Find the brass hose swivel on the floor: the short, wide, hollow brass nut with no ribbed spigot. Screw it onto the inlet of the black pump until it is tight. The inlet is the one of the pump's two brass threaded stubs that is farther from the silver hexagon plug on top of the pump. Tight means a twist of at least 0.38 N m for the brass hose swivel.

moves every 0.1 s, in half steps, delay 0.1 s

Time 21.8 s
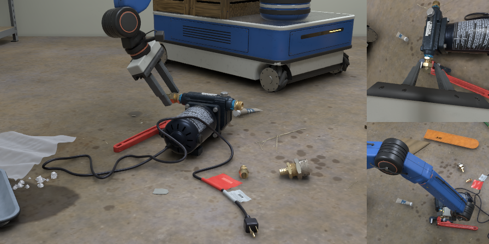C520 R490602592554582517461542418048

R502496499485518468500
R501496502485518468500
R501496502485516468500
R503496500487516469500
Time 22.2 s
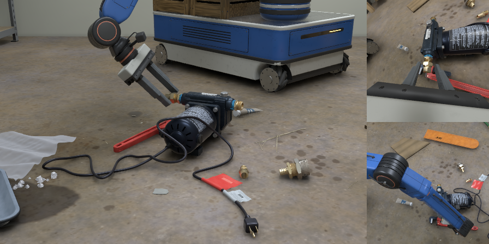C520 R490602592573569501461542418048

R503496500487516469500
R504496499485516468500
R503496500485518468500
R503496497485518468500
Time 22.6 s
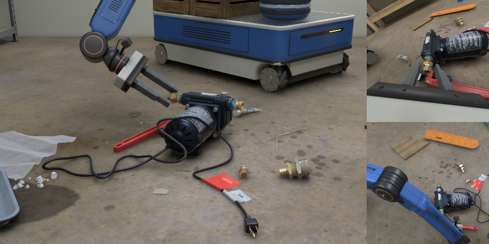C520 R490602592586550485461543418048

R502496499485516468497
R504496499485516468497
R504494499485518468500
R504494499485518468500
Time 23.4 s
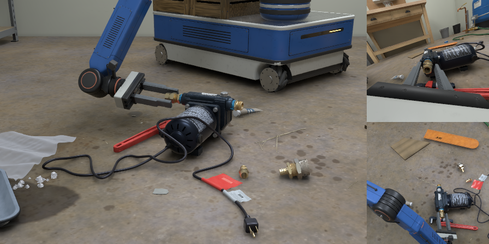C520 R491602591591504459461542418045

hold
hold
hold
hold
R503496500500500500460
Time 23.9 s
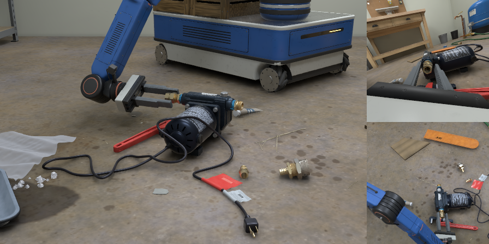C520 R491602591590500457461542418045

R503496500500500500460
R501494502500500500460
hold
R500496500500500500466
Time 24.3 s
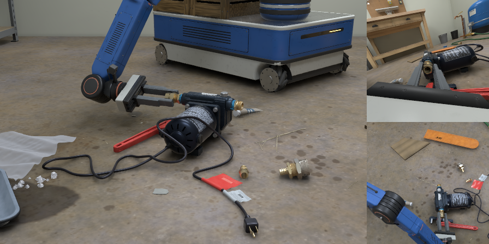C520 R492602591590500457461543418030

R500496500
R500496500506500498500
R500496500540500482500
R500496500575502464500
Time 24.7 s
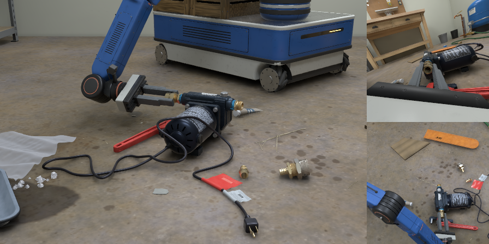C520 R492602591591500458464555424030

R500496500591502458500
R500496500595500457500
R500496500595500457500
R500496500595500457500
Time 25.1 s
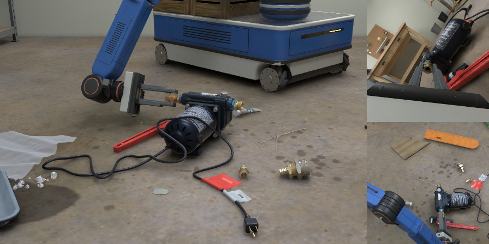C520 R492601591590500457491598480030

R500496500597500456500
R500498500597500456500
R500498500595500457500
R500498500595500457500
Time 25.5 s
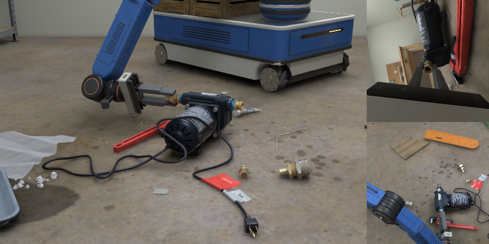C520 R492601591590499457524584549030

R500498500595500457500
R500498500597498459500
R500498500597498456500
R500498500597500456500
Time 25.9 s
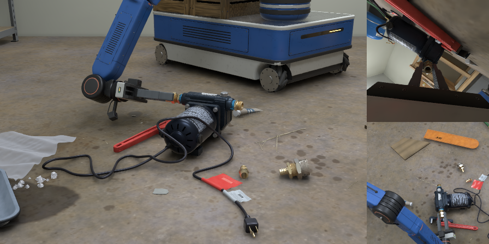C520 R492601591590499457542520588030

R501498502595500457500
R501498502595500457500
R501498502595498457500
R501498502595498457500
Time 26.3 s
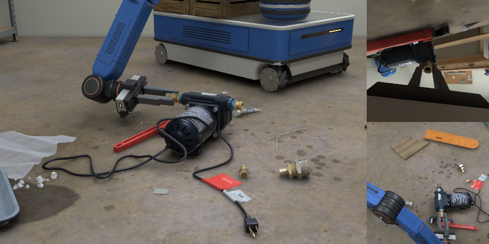C520 R492601591590499457535445575030

R501498502597498459500
R501498502598498457500
R501498502597500456500
R501498502595500457500
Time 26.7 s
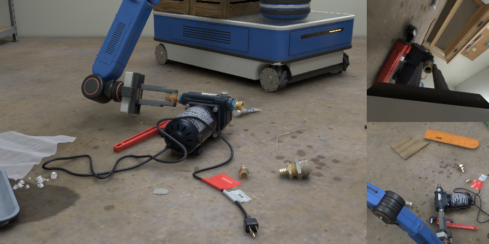C520 R492601591590499457507402517030

R501498502595498457500
R501496502595500457500
R501496502595500457500
R501496502589498460500
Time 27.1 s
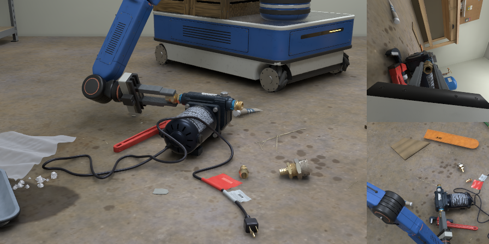C520 R492601591590500457475418449030

R501496502557498474500
hold
hold
hold
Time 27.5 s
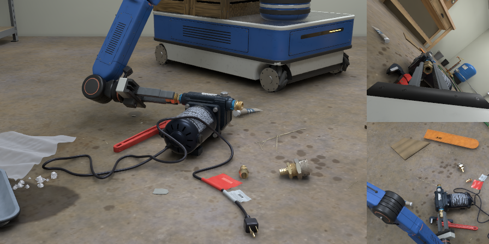C520 R492602591590499457466436431030

R500496503500498500512
hold
hold
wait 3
R502496499478500511500
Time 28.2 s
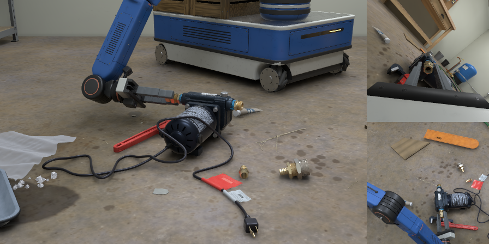C520 R492602591590500457467436430042

R502496499436500529500
R500494500408500543500
R500494503399500545500
R498494501399500545500
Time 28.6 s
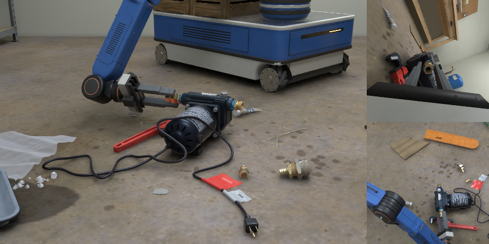C520 R492601591590500457486405471042

R500498500399500545500
R500496500399500545500
R501496502399500545500
R501494502397500547500
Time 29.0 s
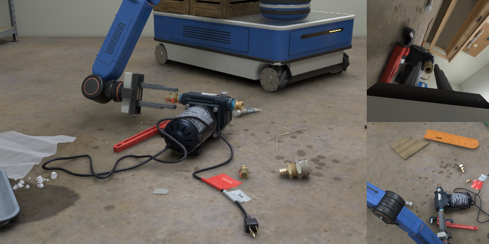C520 R492602591590500457520412544042

R500494500397500547500
R500494500399500545500
R500496500399500545500
R500496500399500545500
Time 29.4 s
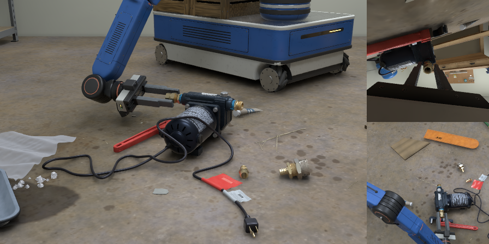C520 R492602591590500457542477588042

R500496500397500547500
R501496502399500548500
R501496502400500547500
R500494500399500545500
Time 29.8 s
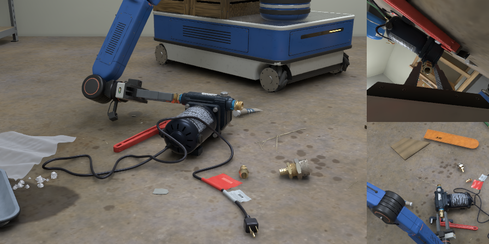C520 R492602591590500457535557574042

R500496500399500545500
R500496500399500548500
R500496500399500548500
R500494500422500536500
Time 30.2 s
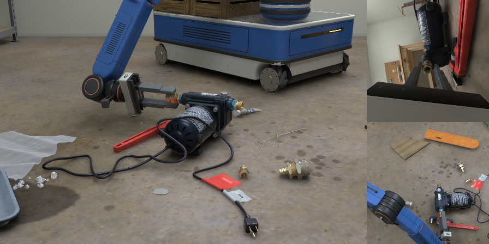C520 R492602591590500457505599511042

R500496500462500517500
hold
hold
R501494502500500500460
